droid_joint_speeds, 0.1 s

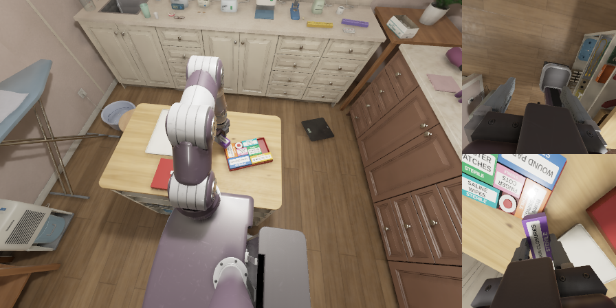R joints 90 39 38 85 2 18 123, 65 -573 108, 1 -1 -100, 56 83 0, 43. L joints 18 24 19 108 0 29 -18, 399 299 244, 0 0 -100, 0 -100 0, 94. Torso joints 878. Base. Head -83 62. Camera -51 -66 885, 6 -47 -88, -99 -12 0

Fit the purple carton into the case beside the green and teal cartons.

[0.58, 0.14, -0.10, -0.17, -0.06, 0.13, 0.15, 0.57, 0.00, 0.00, 0.00, 0.00, 0.00, 0.00, 0.00, 0.00, 0.000, 0.000, 0.000, 0.00, 0.00, 0.00]
